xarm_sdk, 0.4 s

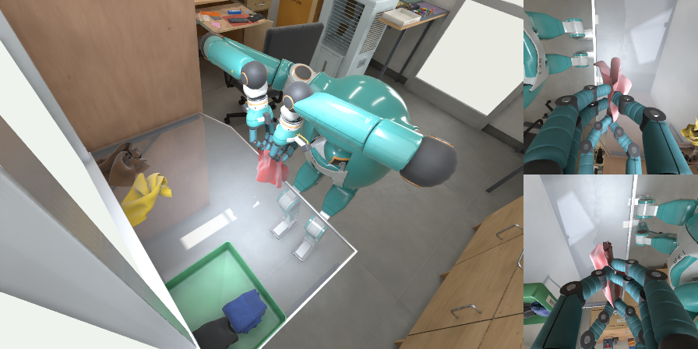R 348 -140 984, -3 29 -96, -100 7 5, 0, tips 0 -3 145, 12 9 146, -12 7 148. L 351 -63 1002, -7 -6 -100, 99 -9 -6, 0, tips 0 8 146, 12 -8 146, -12 -7 147. Base. Camera 814 228 1574, -50 -38 -78, -71 69 12
right.set_servo_cartesian([347.7, -139.6, 984.0, 176.8, 16.6, -94.9])
right.set_gripper_position(0)
right.move_thumb(0.0, -3.1, 145.4)
right.move_index(11.5, 9.2, 146.1)
right.move_middle(-11.5, 7.2, 147.7)
left.set_servo_cartesian([350.7, -62.8, 1001.9, -176.6, 3.8, 85.3])
left.set_gripper_position(0)
left.move_thumb(0.0, 8.3, 145.9)
left.move_index(11.5, -8.1, 146.0)
left.move_middle(-11.5, -7.2, 147.1)
base.move(0.0, 0.0, 0.0)

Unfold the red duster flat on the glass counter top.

right.set_servo_cartesian([348.3, -140.3, 983.1, 176.7, 16.5, -95.0])
right.set_gripper_position(175)
right.move_thumb(0.0, -23.4, 145.2)
right.move_index(11.5, 20.7, 146.5)
right.move_middle(-11.5, 21.6, 146.2)
left.set_servo_cartesian([351.0, -62.4, 1002.5, -176.6, 3.8, 85.3])
left.move_thumb(0.0, -17.2, 131.2)
left.move_index(11.5, 8.9, 137.9)
left.move_middle(-11.5, 12.3, 137.3)
base.move(0.0, 0.1, 0.0)
